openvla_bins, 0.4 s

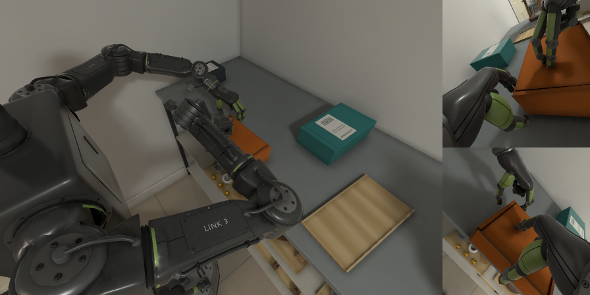R -13 -31 714, 8 64 77, 61 -64 47, 96, tips 15 -8 124, 24 102 125, 6 109 124, -10 41 66, -21 39 59. L 42 -116 827, 24 82 53, -84 -10 53, 57, tips 15 -11 124, 24 -83 125, 6 -83 126, -10 -40 66, -22 -39 60. Base. Camera 1428, -7 -65 -75

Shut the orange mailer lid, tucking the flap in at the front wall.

131 116 113 128 122 122 194 128 138 128 128 118 128 128 122 127 128 128 128 128 128 128 113 95 136 132 116 120 97 128 121 128 128 135 128 128 136 128 128 128 128 128 128 128 128 128 128
